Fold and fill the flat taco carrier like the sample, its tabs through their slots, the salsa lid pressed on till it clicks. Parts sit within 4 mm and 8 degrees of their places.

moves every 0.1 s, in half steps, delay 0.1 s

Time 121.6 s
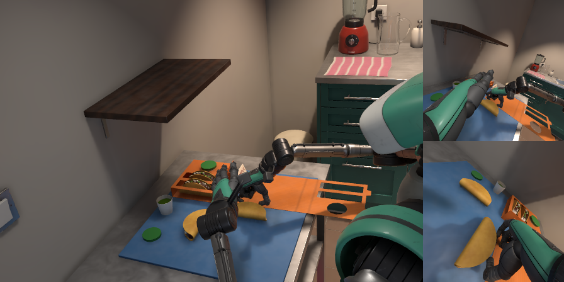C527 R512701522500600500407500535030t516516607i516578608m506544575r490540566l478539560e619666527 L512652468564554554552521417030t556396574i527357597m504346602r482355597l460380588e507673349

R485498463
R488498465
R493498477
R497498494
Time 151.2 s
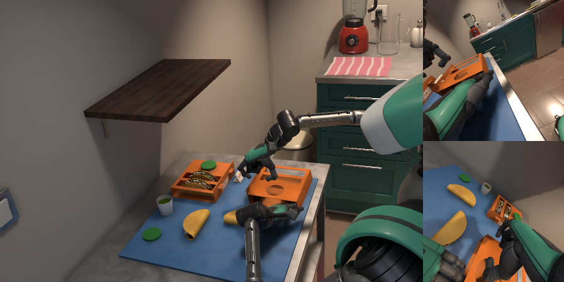C527 R521683529504600498409505541031t516515607i516578607m506544575r490540566l478539560e625643534 L539711497530595506464518408030t556396574i527356597m504347603r482355598l460377586e510686391

Rt500500501i500501502
Rt501496508i500507510m499501511 Lm499499498r495514513
Rt502487514i502517516m499514534
Rt498478514i504524512m499544546
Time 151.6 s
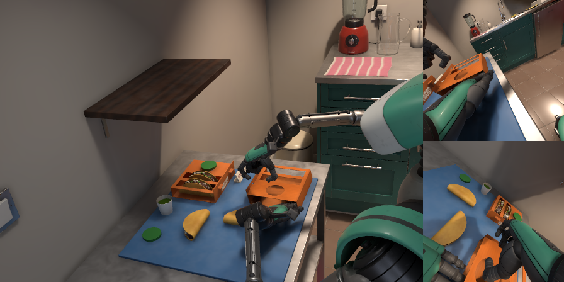C527 R521683529504600498409505541036t517513613i516584615m505544582r490540566l478539560e625643534 L539711497530595506464518408030t556396574i527356597m504347603r482355597l460377586e510686391

Rt498479507i507517505m501557535 Lm500499498r495514513
Rt499487502i504505502m501541514 Lm500499497
Rt500495500i503501501m501521501 Lm499499496
Rt499498500i502501500m501509500 Lm499498495
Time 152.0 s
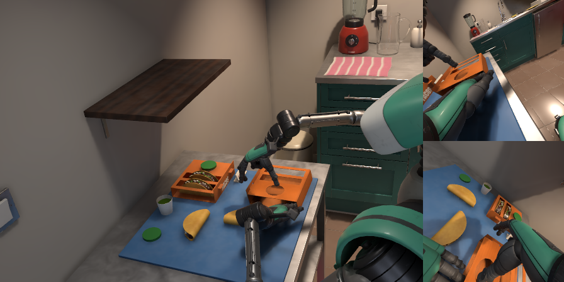C527 R521683529504600498409505541096t516489623i522605625m506601625r490540566l478539560e625643534 L539711497530595506464518408031t556396574i527356597m504346602r482355597l460377586e510686391

Lm499497494r495514512
R499512502 L497520498m500500501
R499532502m500501500 L497522498m501501503r495515513
R499544502 L497524498r495517514
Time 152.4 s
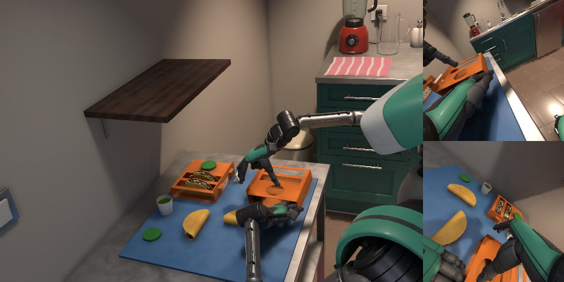C527 R521684529504600498409505541096t515488623i524605624m507606626r490540566l478539560e625643534 L539711497530595506464517408031t556396574i527356597m504345599r483354596l460377585e510686391

R498542503 L498528496r495517515l500500499
R499532502 L498530496m500502502
R503524499 L498532496r494516514l499500500
R507516500 L498532496m500503503r494518515l499501501
